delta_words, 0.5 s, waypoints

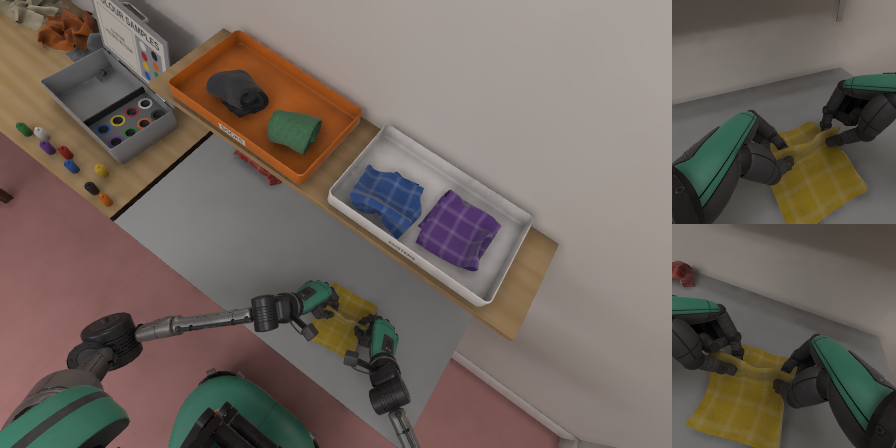R 164 918 122, -35 89 28, 51 -7 86, 0, tips 17 40 123, 16 56 124, 7 45 63, -10 43 56, -22 42 51. L 95 918 160, 45 86 -24, -55 6 -83, 0, tips 15 -40 123, 16 -55 124, 7 -45 63, -10 -43 56, -22 -42 51. Base. Camera 978, 10 91 40, 99 -11 0

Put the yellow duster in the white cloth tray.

R right 2 up 97 near 18 tipaway 6 ccw 2 tipright 5t499509497i501491497m500500499r500500500l500500500 L right 5 up 96 near 13 tipaway 9 cw 8t501490497i502510497m500500500r500500500l500500500 B500500500
